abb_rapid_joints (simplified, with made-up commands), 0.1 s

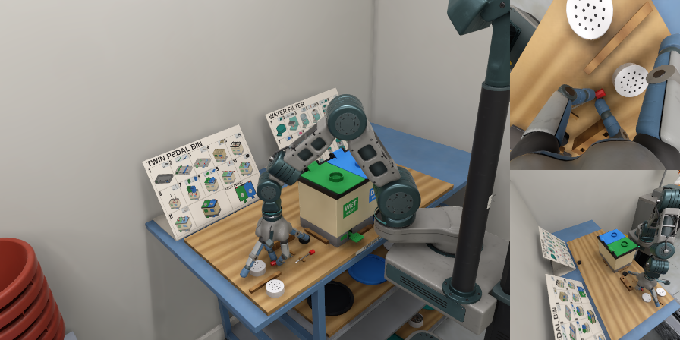R joints -45 -1 23 118 0 40 46, 417 365 35, 0 0 -100, 100 -1 0, 7, tips 0 -13 158, 124 0 138, 0 13 157, -124 0 138. Torso joints 575. Base. Camera -431 1003 926, 72 -50 -48, -61 -79 -10
MoveAbsJ [-45.1,-0.9,22.8,117.5,0.1,39.7,46.3], v10, fine, tool0;
g_MoveTo 6.7;
Set_thumb [0.0,-12.9,157.6];
Set_index [123.9,0.0,138.3];
Set_middle [0.0,12.8,157.2];
Set_ring [-123.8,0.0,138.4];
Set_torso [574.6];
Set_base [0.0,0.0,0.0];

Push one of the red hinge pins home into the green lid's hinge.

MoveAbsJ [-45.2,-0.9,22.1,117.2,0.1,40.7,46.5], v40, fine, tool0;
g_MoveTo 17.6;
Set_thumb [0.0,-19.4,157.6];
Set_index [124.4,0.0,138.2];
Set_middle [0.0,19.3,157.2];
Set_ring [-124.3,0.0,138.3];
